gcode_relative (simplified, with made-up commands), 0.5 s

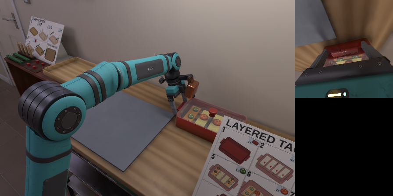R 783 160 53, 14 -35 -93, 93 37 0, 104. Camera 208 -360 620, 48 67 -57, 82 -56 3

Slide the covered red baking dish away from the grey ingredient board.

G91 G1 X1.7 Y-5.3 Z0.0 A0.0 B0.0 C0.0 S69.8
